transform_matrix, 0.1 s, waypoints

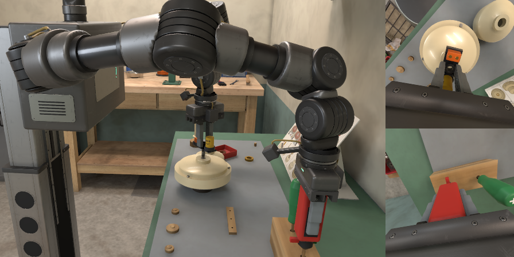R 648 -388 170, 0 0 -100, -4 100 0, 42. L 426 0 175, 0 0 -100, 79 62 0, 21. Base. Camera 463 -956 539, -7 95 -32, 100 8 2
right matrix: -0.999 -0.041 -0.001 0.648 -0.041 0.999 -0.003 -0.388 0.001 -0.003 -1.000 0.170; gripper: 0.042
left matrix: -0.619 0.785 -0.002 0.426 0.785 0.619 -0.003 0.000 -0.001 -0.004 -1.000 0.175; gripper: 0.021
base: 0.000 0.000 0.000

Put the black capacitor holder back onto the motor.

right matrix: -0.999 -0.041 -0.002 0.648 -0.041 0.999 -0.004 -0.388 0.002 -0.004 -1.000 0.172; gripper: 0.030
left matrix: -0.614 0.789 -0.003 0.425 0.789 0.614 0.002 0.000 0.003 -0.001 -1.000 0.160; gripper: 0.011
